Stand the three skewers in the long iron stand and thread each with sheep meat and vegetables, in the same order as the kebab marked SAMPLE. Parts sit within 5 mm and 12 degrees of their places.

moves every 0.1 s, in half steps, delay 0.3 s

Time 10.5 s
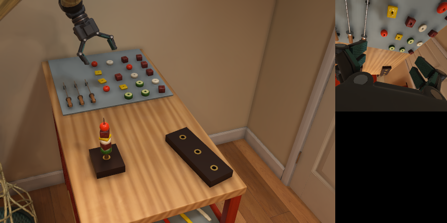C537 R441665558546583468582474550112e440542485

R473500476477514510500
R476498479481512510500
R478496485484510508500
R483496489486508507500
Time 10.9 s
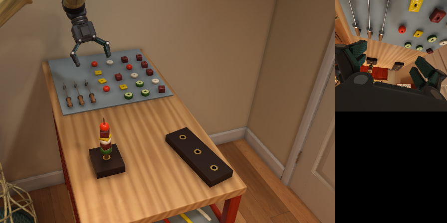C537 R435666551534578448590490543112e441547489

R488498493490506504500
R493498495495502502500
hold
R498500499499500502500
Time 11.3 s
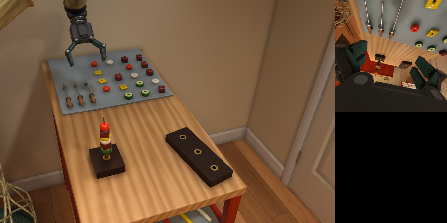C537 R431665549527574439592498538112e441550491

hold
R500500500
R500500500500500500460
R501516498500500500460
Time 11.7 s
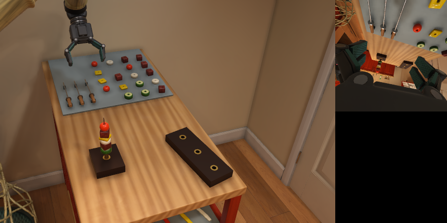C537 R431665548526574438592500538112e442550491

R501540498500502500460
R500566496498502499460
R499584491498500499460
R499576493500500500465
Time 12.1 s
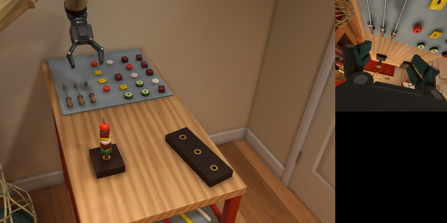C537 R431669548525574438593500538074e442553492

R500550494e516538509
R499524497e518526499
Re510512496
R500500500
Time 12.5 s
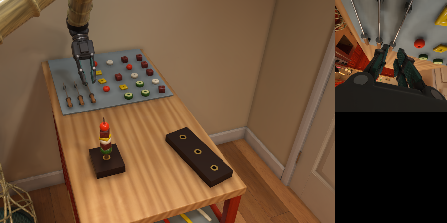C537 R431684547525573437593500537024e445562497

hold
hold
R500508500500498500500
R500520500
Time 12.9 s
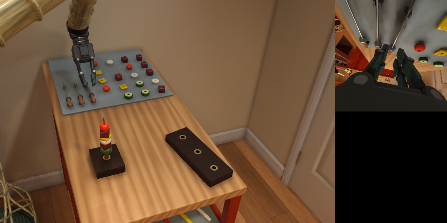C537 R431685547525574437593500537024e446564496

R499528502
R499530502e514530503
R500526500502498501500e524536495
R501516498e525534491
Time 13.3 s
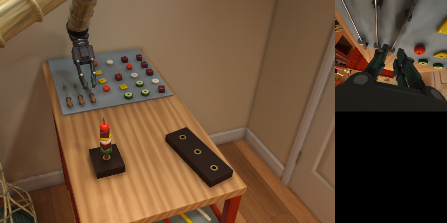C537 R431689547526574437592500538024e446566498

R501508498e516520493
R498502499e505508498
hold
R500500500501500498476
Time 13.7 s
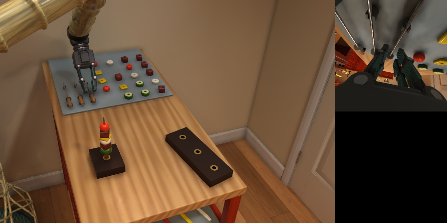C537 R431693547526574438592500539024e451573496

hold
hold
hold
hold
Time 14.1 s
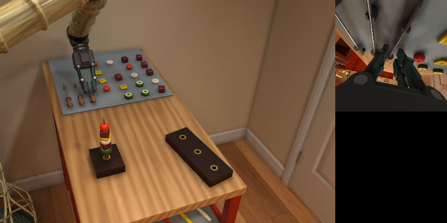C537 R431693547527574438592499539008e450573496

hold
R500480500
R503460497502502501500
R519446480509508504500
R538446459519516508500
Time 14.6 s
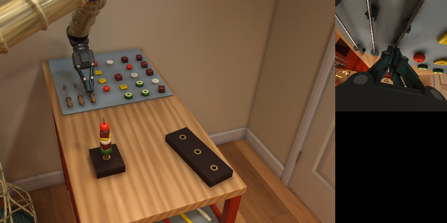C537 R431692547527574438592499539003e450572496

R558452442526520511500
R568460433529522509500
R570466429529522509500
R573470428527522507500
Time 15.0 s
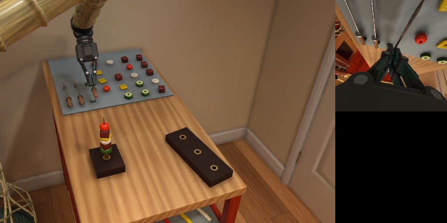C537 R441680537516584448596499528003e459562478

R575474427528522505500
R575476427529522503500
R573480426529520503500
R575480427530520501500
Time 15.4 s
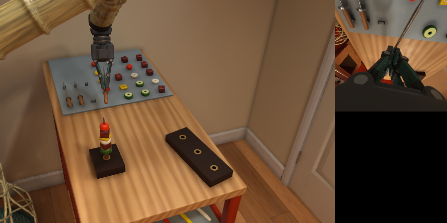C537 R455674524506593463599499514003e471556445

R577480428530522499500
R575482427529522499500
R575486427529520497500
R576486430529520497500
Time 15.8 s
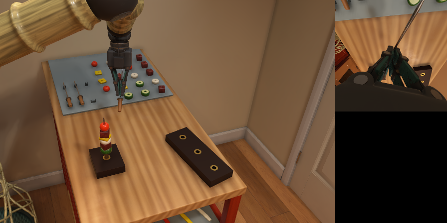C537 R471670508501599485600499498003e475556411

R577486428530522495500
R577488428529522492500
R575488427529520492500
R577490428529520492500
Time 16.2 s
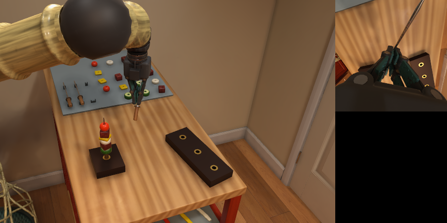C537 R488667492502600507598499482003e473561379

R580492427528522490500
R578494426529522488500
R578496426527522487500
R578498426527522487500e454564406
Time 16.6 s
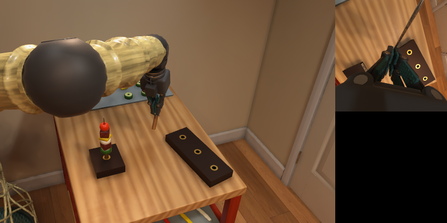C537 R505665477510596527594499467003e465571352

R579500429528522485500
R577504428526522485500
R578508426525520482500
R577514428525520482500
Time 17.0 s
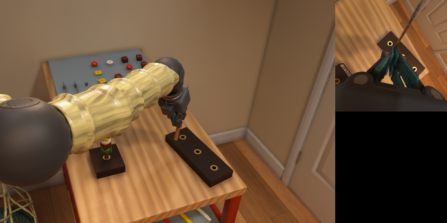C537 R522664460524587543588499452003e455584331

R570524435523520481500
R559534444519520484500
R539534464514514486500
R520526482510508491500
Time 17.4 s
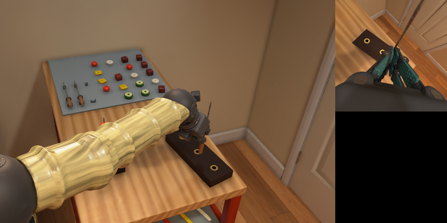C537 R539668445541574553579499439003e447595319

R506514496504504495500
hold
hold
hold
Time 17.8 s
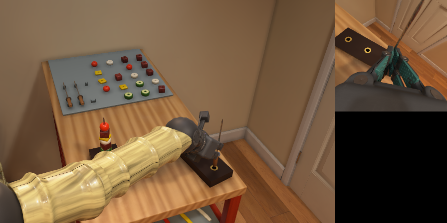C537 R544674439550567555575499434003e444599317

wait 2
R499498502
hold
R498498504
hold
R499498502
hold
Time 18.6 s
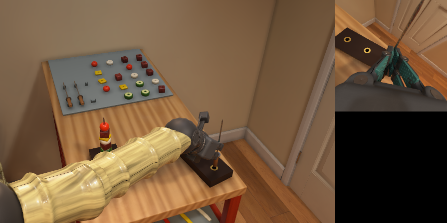C537 R544673440550567555575499433003e445599317

R499500502
R498504504
R498508504
R499510502
R499510502
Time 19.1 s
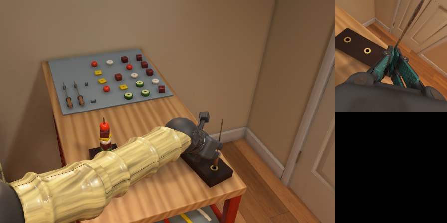C537 R544674440550567555575499434003e445599317

R499510502
R499508502
R500508500
R500512500
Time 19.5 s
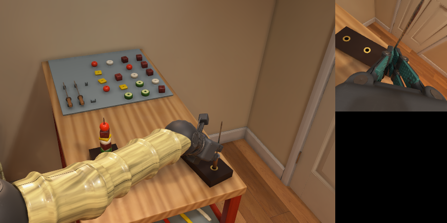C537 R544676440550567555575499434003e446599318

R499512502502500501500
R497510501
R497508501
R497510501
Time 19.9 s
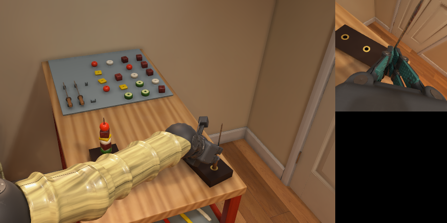C537 R544678440550567555575499433003e446600318

R499510502
R499510502
R499508502
hold
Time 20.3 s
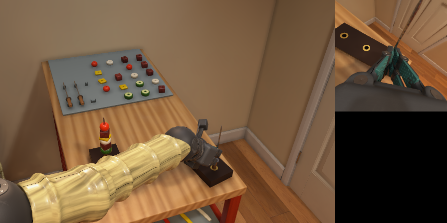C537 R544681440550567555575499433003e447600319

hold
R499498502
hold
hold
hold
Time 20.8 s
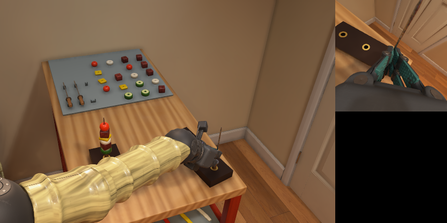C537 R544682440550566555575499433003e447600319

R499498502500500500518
hold
hold
hold
R495496496
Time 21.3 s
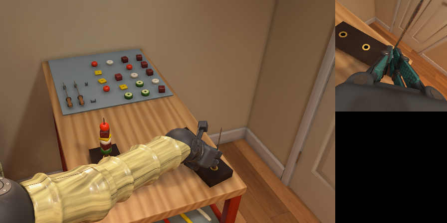C537 R544682440550567555575499433023e447600319

R486484486
R469474485497498503500
R447470502490490509500
R429472525481484514500
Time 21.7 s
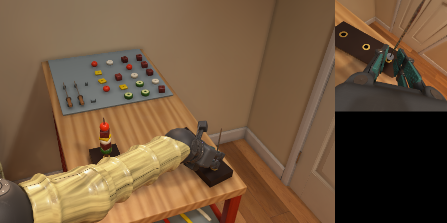C537 R543680438550567555575500433024e445601317

R417480550478480517500
R411486565475478518500
R410492571473478517500
R412494572472478516500
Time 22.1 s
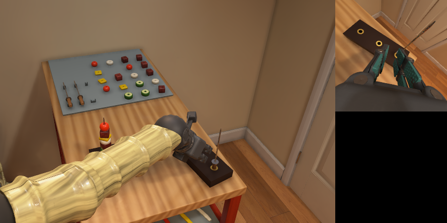C537 R530675443539576552581499441024e444597316

R412496572472478516500
R413498575472476515500e555444581
R415498576473476513500
R415500576471478512500
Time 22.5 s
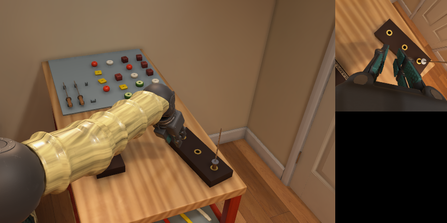C537 R511674457522589540589499455024e453585329

R416500574469478511500
R417500576469478511500
R417502576470478509500
R420504575471478508500
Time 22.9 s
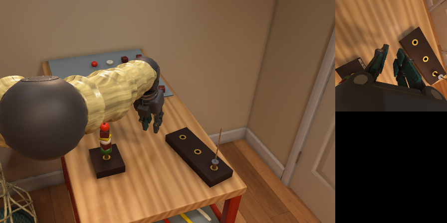C537 R493674473509597523595499470024e465572351

R420504575470478505500
R420504575470480505500
R421504576471480503500
R424504575471478503500
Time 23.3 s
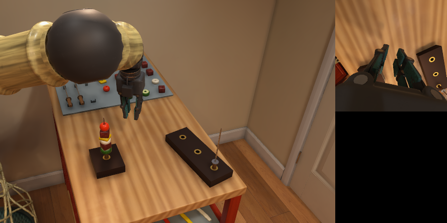C537 R475675489502600502599499486024e473561381

R422506574469478502500e501488662
R422508574470478501500e492496663
R423508577470478499500
R424510575471480497500
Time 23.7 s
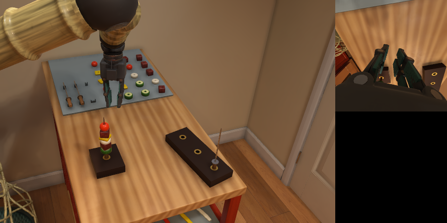C537 R459676505501598479600499502024e475555416

R423510577472480495500
R424512575470478494500
R424516575471478492500
R427518574473480493500
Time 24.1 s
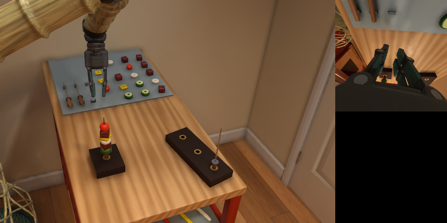C537 R442678522508591459598499518024e469556452

R433522568475480492500
R445524555478482491500
R461522536485488494500
R479516520493494497500
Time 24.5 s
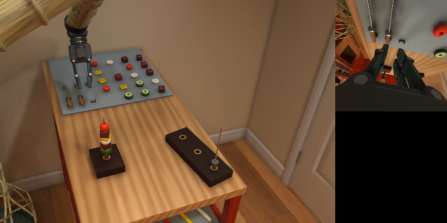C537 R426682537520580443594500533024e455562484

R493508506496498498500
hold
hold
R500500500
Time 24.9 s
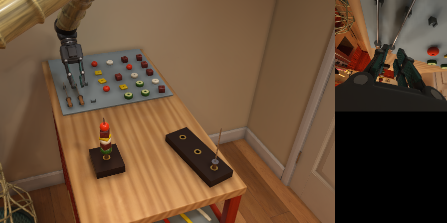C537 R421685543526574438592500538024e448566495

hold
R501502498
hold
hold
hold
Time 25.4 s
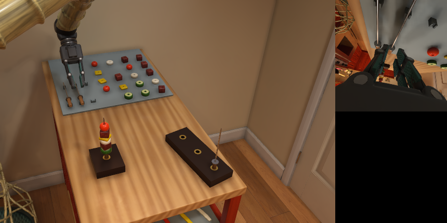C537 R421685543526574438592500539024e448566495

R500510500
R500522500
R500530500
R500530500
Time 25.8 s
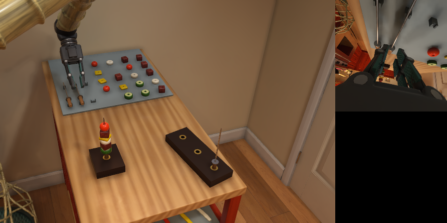C537 R421686542526574438592500538024e448567495

R500522500
R500512500
hold
hold
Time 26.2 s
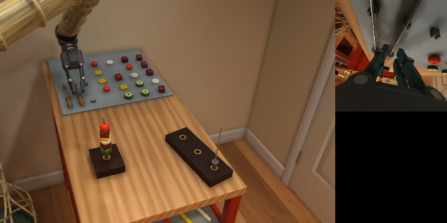C537 R421692542526574438592500539024e449571497

R500500500502500501476
hold
R500500500500500500500
hold
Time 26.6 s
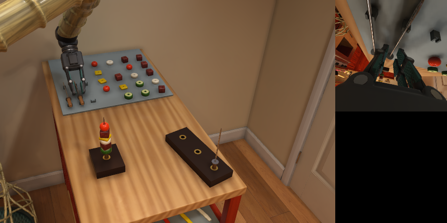C537 R421693542526574438592500539019e449571497

hold
hold
R501478498
R504456495504502502500
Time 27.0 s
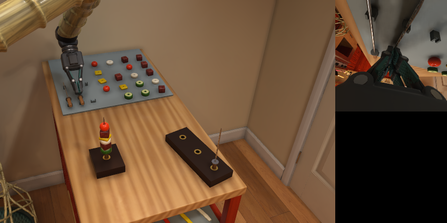C537 R421693543526574438592500539003e449571497

R523444481513510505500
R544446462522518509500
R566452449529522509500
R574460441529522509500
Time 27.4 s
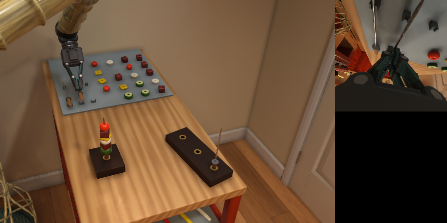C537 R422685541523577441593499536003e452565491

R576466440529524508500
R576472440530524506500
R579474439531522504500
R580476437531522504500
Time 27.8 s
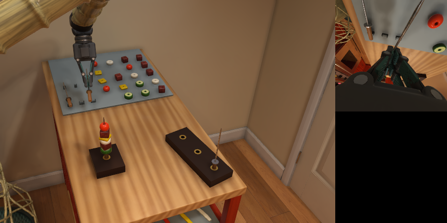C537 R438677529509589456598499520003e466556461

R580478437532524502500
R580480437532522500500
R579482439533522498500
R579482439531522498500
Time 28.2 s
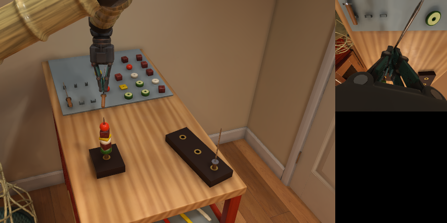C537 R457671514501598481600499501003e474554427

R581484438531522498500
R581486438530522495500
R581488438531524493500
R581488440532524491500
